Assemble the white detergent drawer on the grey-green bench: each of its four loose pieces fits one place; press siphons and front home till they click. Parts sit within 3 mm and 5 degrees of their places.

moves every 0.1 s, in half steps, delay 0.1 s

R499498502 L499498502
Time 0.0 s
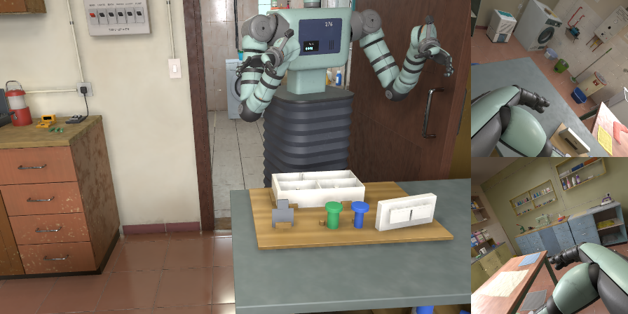C520 R514528511494536407400495504081t513490603i518589604m503590605e511573585 L647529526430523432430458558081t513510603i518411604m503411605e665565618

B501497499
B502491496
R496498501 L496496501 B504482493
B506473489
B509464486
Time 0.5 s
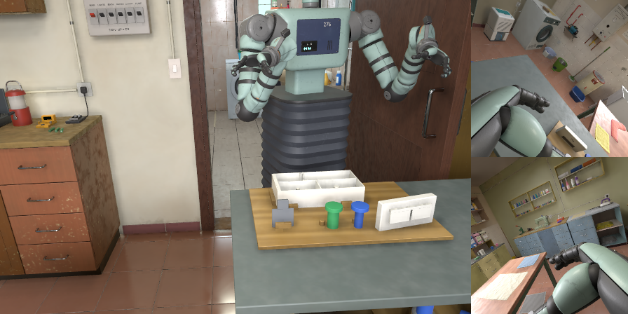C520 R509527510493536407400495506081t513490603i518589604m503590605e507573583 L642529523429522433431458559081t513510603i518411604m503411605e661565615

B510456483
B511450480
B512444478
B514440476
B514437475
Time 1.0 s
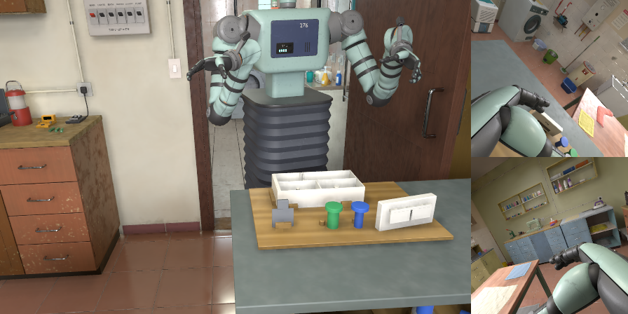C520 R478528502487536408401495513081t513490603i518589604m503590605e481573575 L613529506425523438435458563081t513510603i518411604m503411605e637565596

B514434474
B514434474
B515435474
B514437475
B513440476
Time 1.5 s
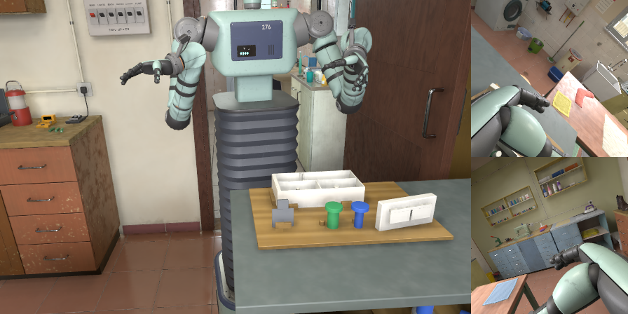C520 R429528494477536410403495523081t513490603i518589604m503590605e444573567 L563529483419523447442458570081t513510603i518411604m503411605e601565572

B512444478
B511450480
B510457483
B509465486
B506473489
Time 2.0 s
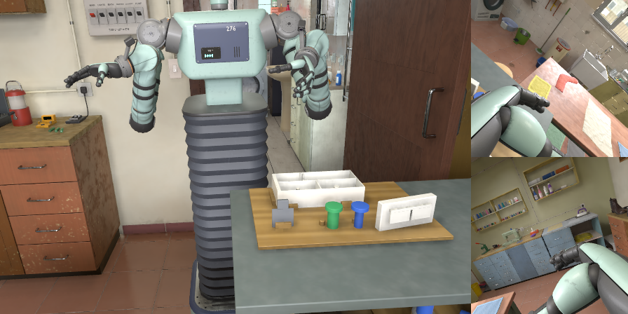C520 R396528491470536412405496530081t513490603i518589604m503590605e413573563 L528528471415523453447458574081t513510603i518411604m503411605e570565555

B504482493
B502491497
hold
hold
hold
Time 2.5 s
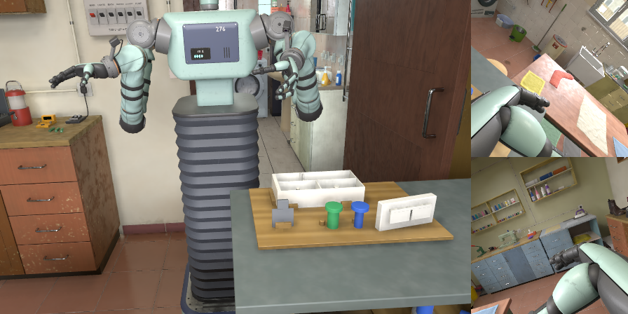C520 R386528491468536412406495532081t513490603i518589604m503590605e404573562 L518528468414523455449458575081t513510603i518411604m503411605e561565551

hold
hold
hold
hold
hold
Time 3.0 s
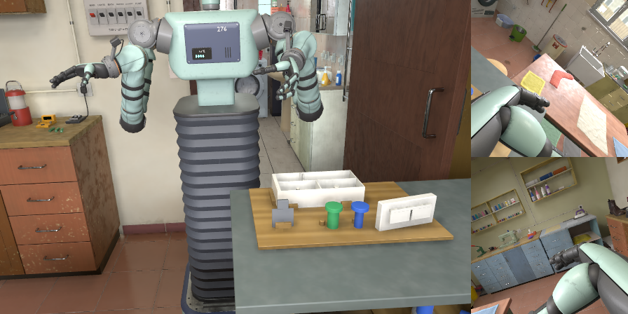C520 R386528491468536412406495532081t513490603i518589604m503590605e404573562 L518529467414523455449458575081t513510603i518411604m503411605e561565551

hold
hold
Lm500501500
Li498500500m500516499
Li496500500m500537488
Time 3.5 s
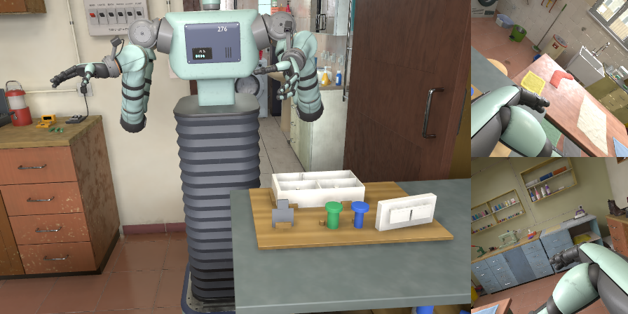C520 R386528491468536412406495532081t513490603i518589604m503590605e404573562 L518529468414523455449458575081t513510603i518411604m503412605e561565551

Li496500500m501547468
Li497500500m502535463
hold
hold
Lm500501494
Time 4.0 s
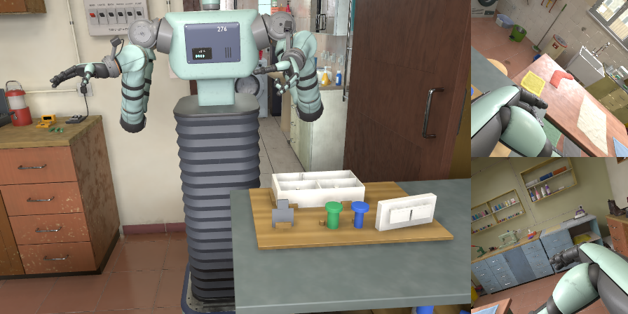C520 R386528491468536412406495532081t513490603i518589604m503590605e404573562 L518529468414523455449458575061t513510603i513411604m505463569e561565551

Lm500500496
L509508499499504496500t500494501i500505501m500500497
L526524491497508491500t500489501i500510501
L545542483495514484500t500485503i500515503m500500498
L562560476495518477500t500498500i500503500m500500499
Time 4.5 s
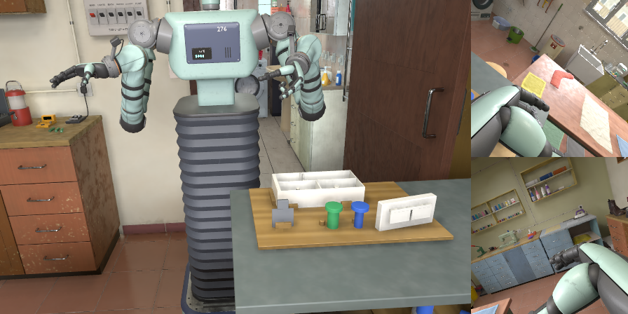C520 R386528491468536412406495532081t513490603i518589604m503590605e404573562 L521531466413526457450461577052t513505604i513417605m505464563e563565552

L572572470494522473500t500495500i500506500
L575576467493524470500t501479499i501521499m500500498
L575576467491524470500t500501499i500498499m500500501e528488505
L575576467491522470500m500500501e518488495
L575576469491522470500i499487499e517482486
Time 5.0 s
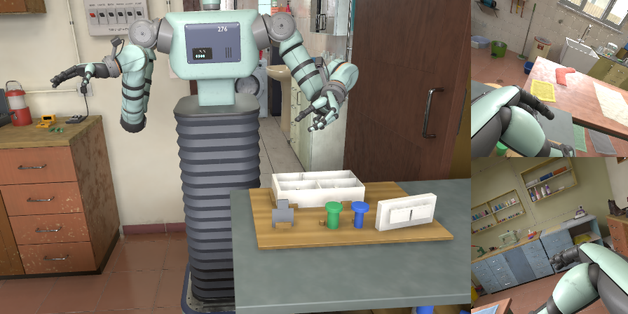C520 R386528491468536412406495532081t513490603i518589604m503590605e404573562 L540552458415545473460478589027t513488605i514434606m505463561e574562556

L573576468491524470500e514478477
L570576470493524470500e508478467
L568574471493522470500e502478461
L561564473494518473500
L551552478495516477500
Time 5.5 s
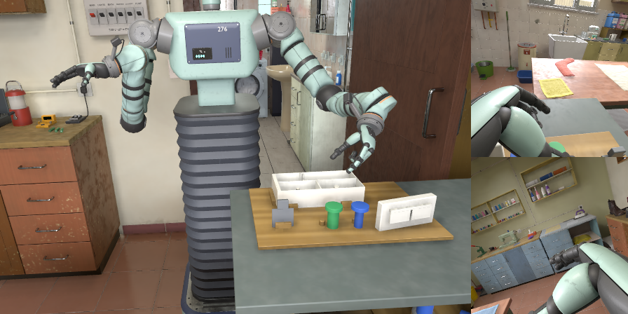C520 R386528491468536412406495532081t513490603i518589604m503590605e404573562 L563577448427567488479495598045t513500604i513422605m505463562e577556549

L536540484495512482500
L526528489497508484500
L516516497499506489500
L504504499499502496500
hold
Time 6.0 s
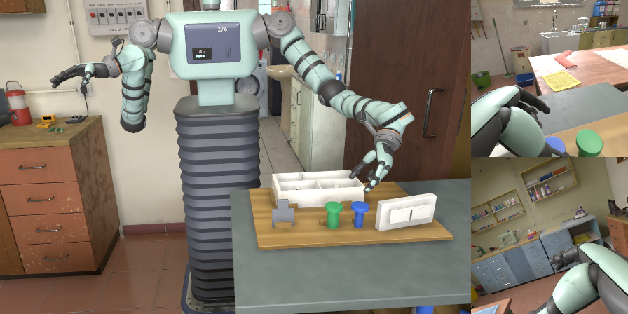C520 R386528491468536412406495532081t513490603i518589604m503590605e404573562 L572586444435575492488500599045t513500604i513422605m505463562e577551541

hold
L499496504
hold
L496498501t500495500i500504500
L484510499t500493500i500506500
L469524499i500506500
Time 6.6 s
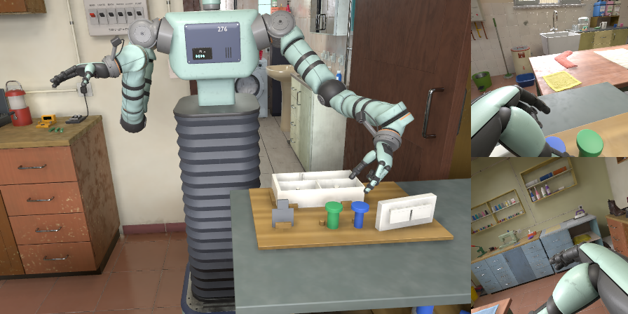C520 R386528491468536412406495532081t513490603i518589604m503590605e404573562 L571586444435575492488500599044t513499604i513422605m505463562e576551541

L459532498t500495500i500506500
L457534497t500496500i500506500
L461534498t500496500i500505500
L467530498t500496500i500505500
L475524499t500496500i500505500
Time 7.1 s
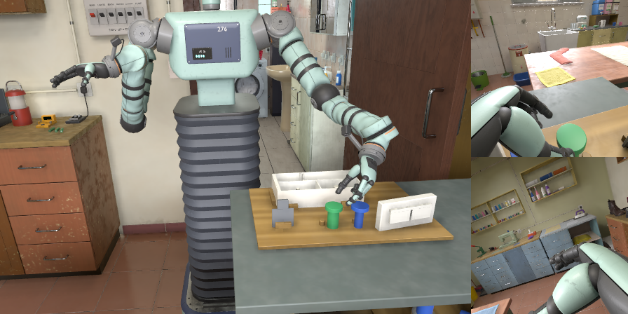C520 R386528491468536412406495532081t513490603i518589604m503590605e404573562 L562596443435575492488500599031t513491604i513432605m505463562e570554540

L481516500t500496500i500505500
L489508501t500496500i500505500
Lt500496500i500505500
Lt500496500
Lt500488499i501511498m500500498
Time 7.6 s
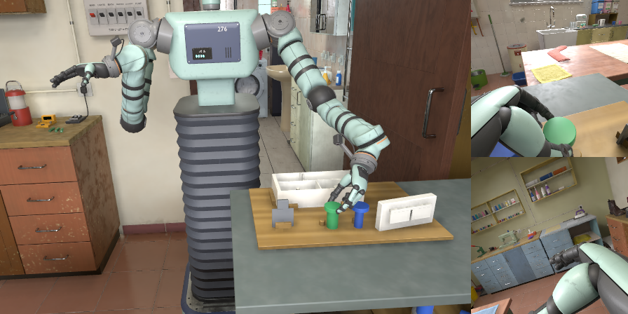C520 R386528491468536412406495532081t513490603i518589604m503590605e404573562 L558600443435575492488500599024t513487604i513438606m505464562e568555539

Lt501481496i502518495m500500497
hold
Lt501480496i502520495m500500497
Li503519495
L497492501m500500497
L497472501
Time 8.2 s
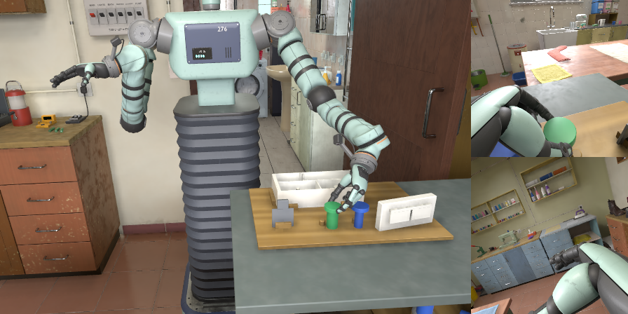C520 R386528491468536412406495532081t513490603i518589604m503590605e404573562 L558600443435575492488500599022t513486604i512439605m505463558e568555539

L500448506501498498500
L505428523500492500500m500500498
L512422542500484500500
L517446560500470500500
L518476571500456500500m500499498e503544595
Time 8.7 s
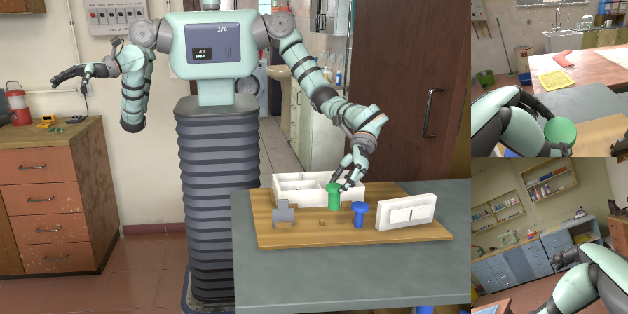C520 R386528491468536412406495532081t513490603i518589604m503590605e404573562 L559586447436576488481500598022t513486604i514439605m505463555e574558548

L516490574499450502500e481550595
L517496572499450502500e466546588
L516498568500452500500
L516498564500456500500
L515502557500466500500
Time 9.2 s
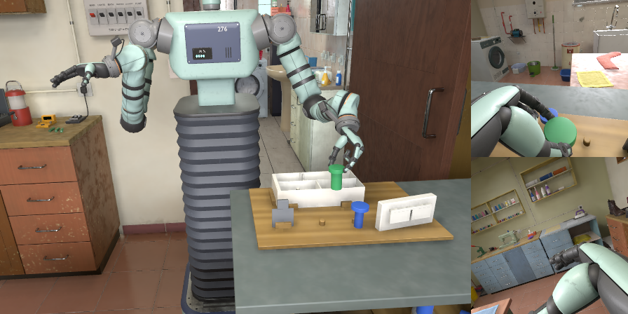C520 R386528491468536412406495532081t513490603i518589604m503590605e404573562 L564583465448576461440500580022t513486604i514439605m505462553e569570572

L515506551500478500500
L511512539500490500500
L506516527
L504510514t502480496
hold
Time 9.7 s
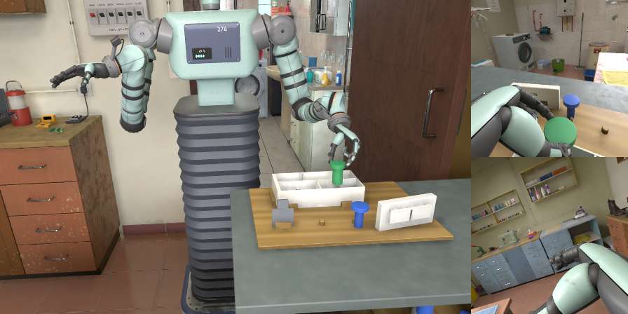C520 R386528491468536412406495532081t513490603i518589604m503590605e404573562 L568586477456576452427501568022t513486604i514439605m505462553e562574585

hold
hold
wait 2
L499494504
hold
hold
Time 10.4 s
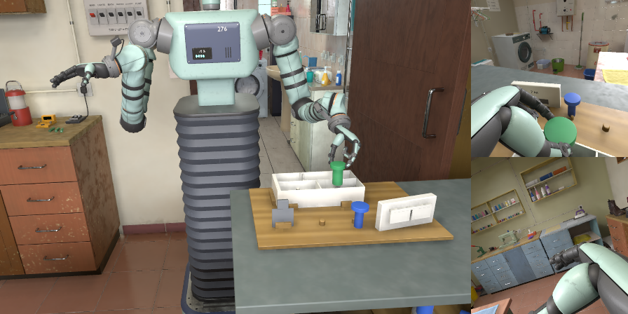C520 R386528491468536412406495532081t513490603i518589604m503590605e404573562 L568586477456576452427500568022t513486605i514439605m505462553e562574585

hold
L499498502t503480495
L501500504499498502500
L501504504
L499506502
L499506502
